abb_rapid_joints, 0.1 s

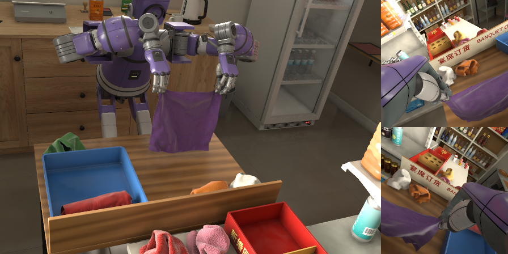R joints 138 34 -71 105 75 -96 70, 533 -58 306, 0 9 -100, 100 1 0, 0, tips 13 41 125, 20 52 126, 4 50 125, -13 47 121. L joints 132 54 -67 111 78 -90 60, 533 173 292, 2 -15 -99, -100 -3 -1, 0, tips 12 -45 125, 22 -48 125, 4 -53 127, -13 -47 122. Torso joints 337. Base. Camera 1686 -533 927, -75 40 -52, 38 91 16
T_ROB_R: MoveAbsJ [137.8,33.6,-71.5,104.9,75.4,-96.1,69.9], vmax, fine, tool0;
T_ROB_R: g_MoveTo 0.0;
T_ROB_R: Set_thumb [13.1,41.1,125.0];
T_ROB_R: Set_index [19.7,51.6,125.9];
T_ROB_R: Set_middle [4.1,49.6,125.5];
T_ROB_R: Set_ring [-12.7,46.8,121.3];
T_ROB_L: MoveAbsJ [132.5,53.5,-67.4,110.9,77.9,-90.4,60.1], vmax, fine, tool0;
T_ROB_L: g_MoveTo 0.0;
T_ROB_L: Set_thumb [12.4,-44.6,124.7];
T_ROB_L: Set_index [22.0,-47.6,124.8];
T_ROB_L: Set_middle [4.0,-52.6,126.9];
T_ROB_L: Set_ring [-12.8,-47.2,121.9];
Set_torso [337.1];
Set_base [0.0,0.0,0.0];

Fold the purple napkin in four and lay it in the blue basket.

T_ROB_R: MoveAbsJ [137.8,33.9,-71.5,106.1,75.4,-96.6,71.1], vmax, fine, tool0;
T_ROB_R: Set_thumb [16.4,61.4,117.1];
T_ROB_R: Set_index [19.4,37.9,120.1];
T_ROB_R: Set_middle [4.6,44.0,122.8];
T_ROB_R: Set_ring [-12.6,47.6,121.6];
T_ROB_L: MoveAbsJ [134.6,51.6,-67.5,109.2,78.8,-93.7,56.9], vmax, fine, tool0;
T_ROB_L: g_MoveTo 0.2;
T_ROB_L: Set_thumb [17.1,-64.6,116.9];
T_ROB_L: Set_index [20.2,-37.7,120.5];
T_ROB_L: Set_middle [4.8,-42.8,122.1];
Set_base [-0.1,0.1,0.0];
